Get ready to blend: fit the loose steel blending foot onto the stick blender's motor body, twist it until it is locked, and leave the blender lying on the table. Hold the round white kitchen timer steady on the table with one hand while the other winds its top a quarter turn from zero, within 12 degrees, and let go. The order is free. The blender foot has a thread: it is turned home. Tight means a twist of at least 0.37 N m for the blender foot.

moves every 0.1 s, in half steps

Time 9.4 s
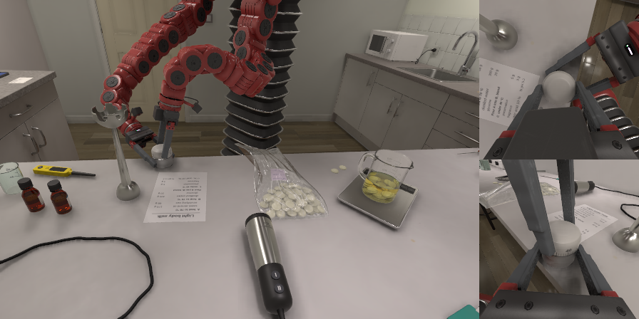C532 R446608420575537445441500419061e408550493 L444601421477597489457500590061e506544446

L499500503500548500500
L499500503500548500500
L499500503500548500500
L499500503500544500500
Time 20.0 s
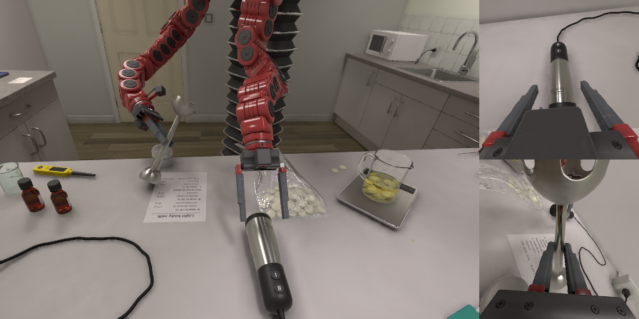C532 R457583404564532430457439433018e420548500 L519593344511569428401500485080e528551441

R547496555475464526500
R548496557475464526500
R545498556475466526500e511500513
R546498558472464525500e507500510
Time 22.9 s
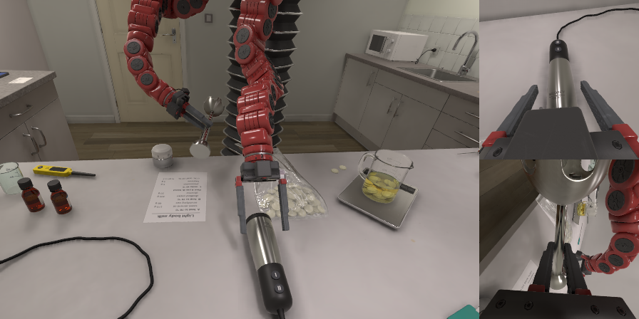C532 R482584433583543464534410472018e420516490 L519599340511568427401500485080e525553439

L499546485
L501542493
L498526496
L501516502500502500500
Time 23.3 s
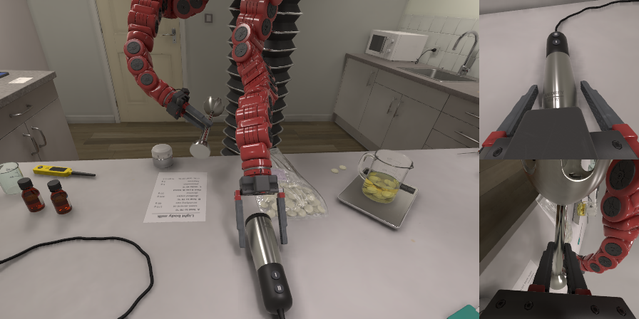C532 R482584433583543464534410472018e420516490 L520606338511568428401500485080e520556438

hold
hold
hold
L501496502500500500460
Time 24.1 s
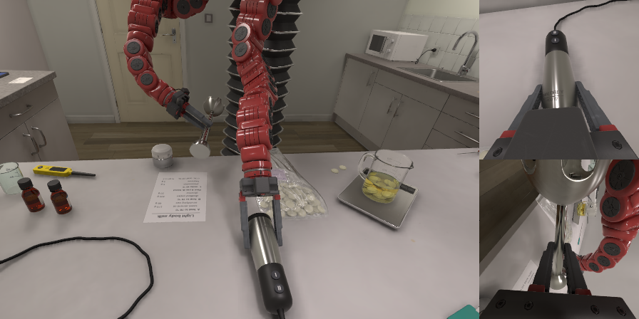C532 R482583433583543464534410472018e420516490 L519607338510568427401500486059e520556437

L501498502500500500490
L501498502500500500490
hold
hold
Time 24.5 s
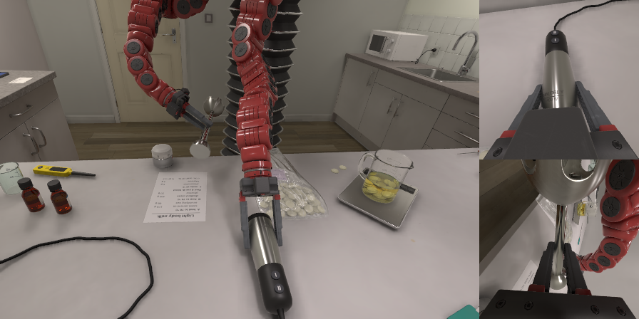C532 R482584433583543464534410472018e420516490 L519607338510568428401500487059e520556437

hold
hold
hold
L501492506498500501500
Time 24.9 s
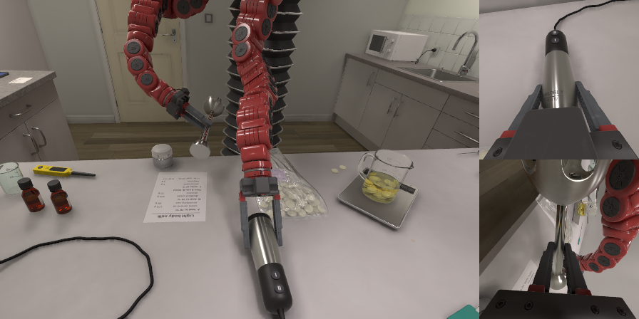C532 R482584433583543464534410472018e420516490 L519607338510568428401500486059e520556437

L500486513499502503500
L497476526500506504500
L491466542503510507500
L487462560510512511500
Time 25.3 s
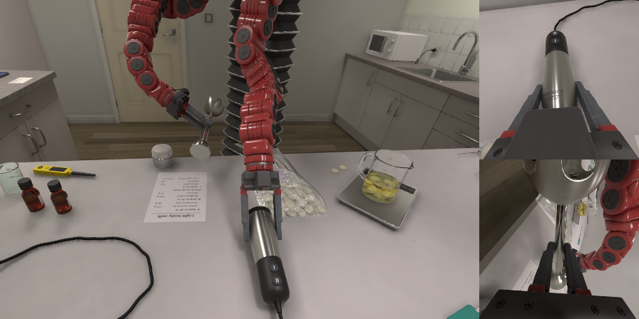C532 R482584433583543464534410472018e420516490 L519604342506570429401498490060e525556440

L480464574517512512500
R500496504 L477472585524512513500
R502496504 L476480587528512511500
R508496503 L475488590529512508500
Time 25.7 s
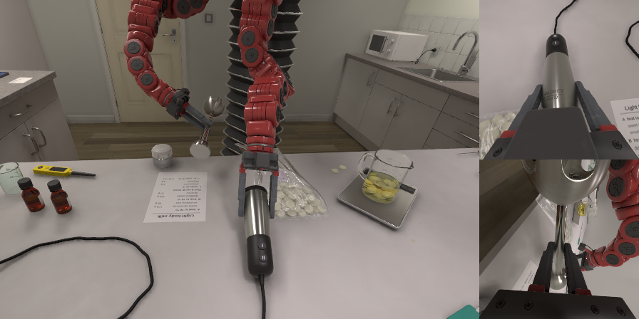C532 R482584433583543464534410472018e420516490 L515600355496578438400492495060e534554444

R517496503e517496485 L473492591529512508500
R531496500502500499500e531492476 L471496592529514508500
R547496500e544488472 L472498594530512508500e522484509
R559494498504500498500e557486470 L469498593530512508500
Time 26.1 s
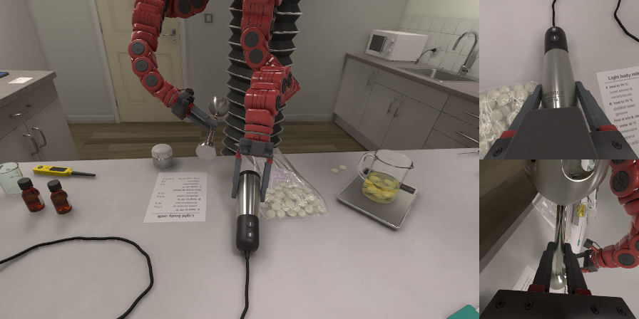C532 R487584432583543464533410471018e425515488 L511600370489587452401488500059e539552447

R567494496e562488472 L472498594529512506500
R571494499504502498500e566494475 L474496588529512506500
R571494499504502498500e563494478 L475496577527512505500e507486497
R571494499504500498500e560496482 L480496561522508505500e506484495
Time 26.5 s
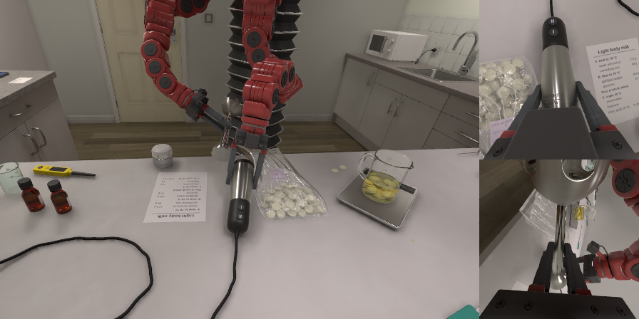C532 R499583432584542465532411469018e435513484 L507600383485593466401485504060e541550448

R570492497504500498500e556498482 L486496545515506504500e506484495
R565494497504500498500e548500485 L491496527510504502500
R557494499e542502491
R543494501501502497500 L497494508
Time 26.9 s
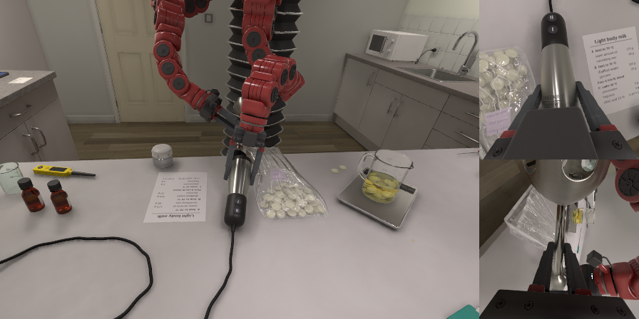C532 R510583431584543466532411467018e444512482 L505601387483594471401484505059e542548448

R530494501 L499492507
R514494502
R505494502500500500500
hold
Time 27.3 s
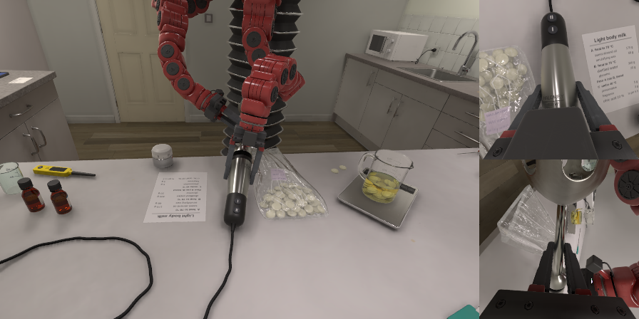C532 R513583430584542466531411466018e447513482 L505600387483595472401484505059e542548448

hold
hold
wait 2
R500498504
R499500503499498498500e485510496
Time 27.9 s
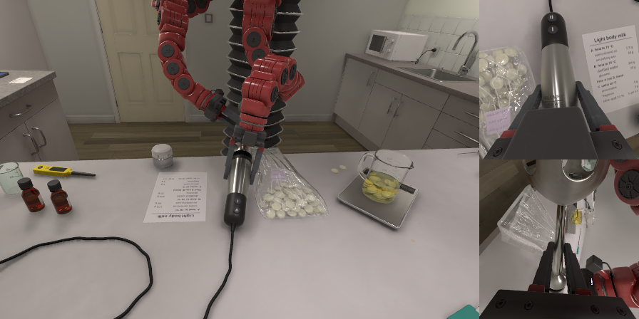C532 R512583430584543466531411466018e447513482 L505600387483595472401484505059e542548448

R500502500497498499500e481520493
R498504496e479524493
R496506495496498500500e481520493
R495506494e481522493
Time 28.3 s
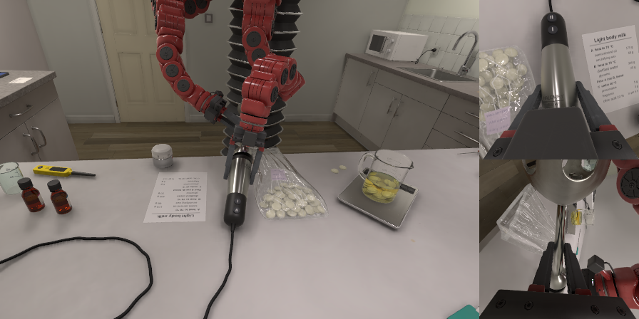C532 R513584429585542467531411467018e444515481 L505600387483595472401484505059e542548448

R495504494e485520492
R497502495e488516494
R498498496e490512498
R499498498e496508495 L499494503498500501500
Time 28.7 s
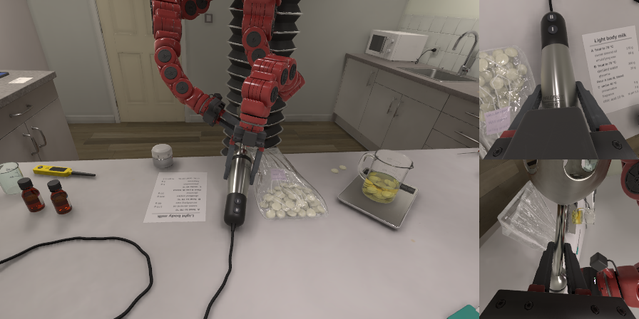C532 R512585428585542467531411468018e442518481 L505601387483595472401484505059e542548448

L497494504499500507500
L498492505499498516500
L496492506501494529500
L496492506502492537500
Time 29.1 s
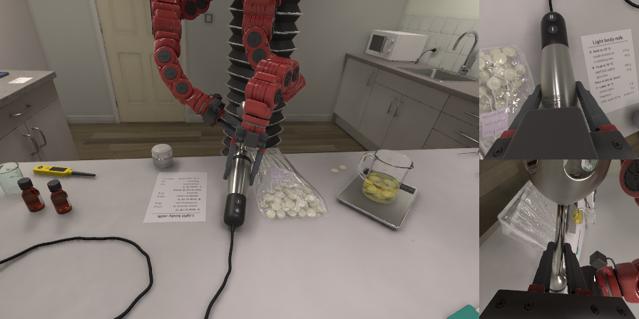C532 R512585427585542467531411468018e442518480 L505601387477593472403477503059e543549449

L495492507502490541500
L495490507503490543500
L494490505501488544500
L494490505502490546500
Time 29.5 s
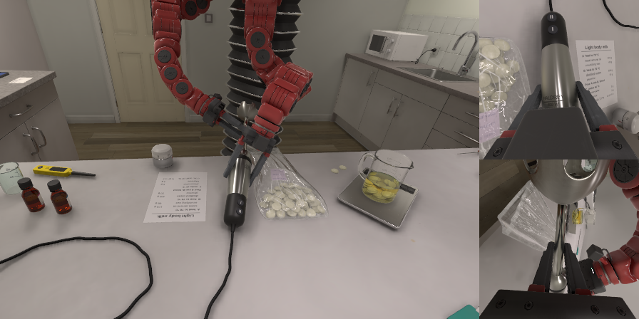C532 R512585427585542467532411468018e442518480 L504600387458586472411455496059e549554452

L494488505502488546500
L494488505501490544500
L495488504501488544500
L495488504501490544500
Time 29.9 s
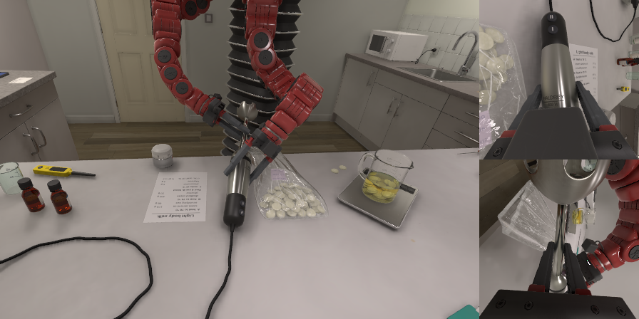C532 R512585427585542467532411468018e442518480 L503600387440574470425435489059e552560456

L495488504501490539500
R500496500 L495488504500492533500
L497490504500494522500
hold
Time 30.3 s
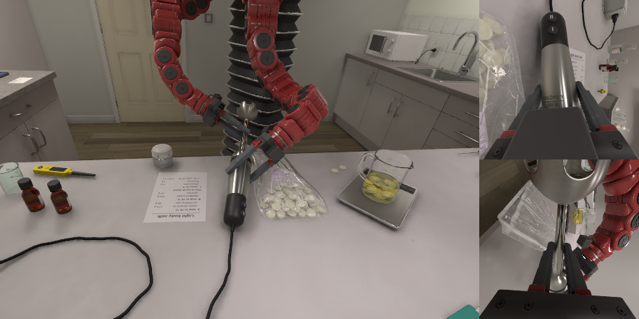C532 R512585427585542467532411468018e442518480 L503599387428562467440422483059e554565459

hold
hold
R501496502499500498526
hold
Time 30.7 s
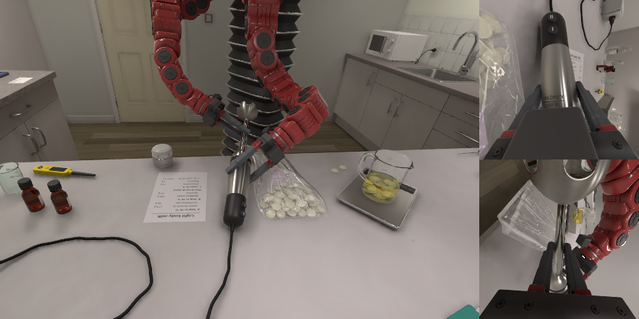C532 R512585427585541467531411468018e442518480 L503599387428560467442421483059e554565459

hold
R500496504500502500500
hold
hold
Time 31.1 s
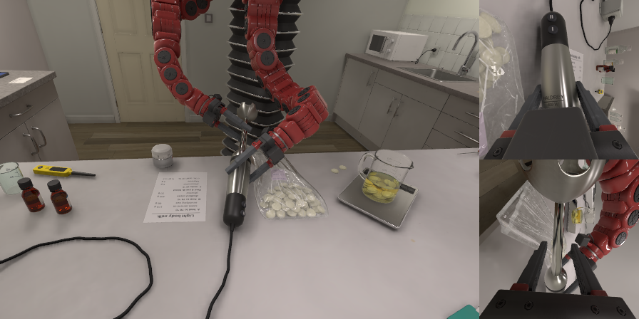C532 R512585427585541467531410468044e442518480 L502599387427560466442420484059e554565459

R499496503 L500492504
R500498500499500503500
R500502491498502505500
R499506480495504509500
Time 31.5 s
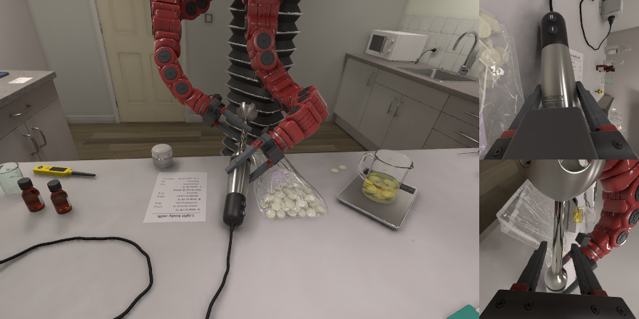C532 R512585426584542466532411468044e442518480 L502599387427560466442420484059e554565459

R500510467494506514500
R496514455492508520500
R495518449490508525532
R497518448492506529500
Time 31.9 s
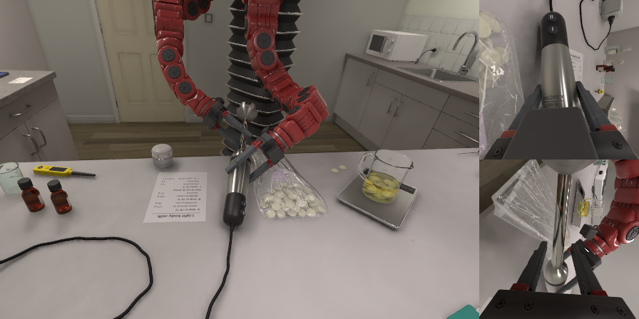C532 R511588419579548462539413470044e445518478 L502599387427560466442420484059e554565459

R495518449492502535500e544476467
R495514453498496541500e555460458
R495512458499490545500e564454449
R493508459502488546500e568452447
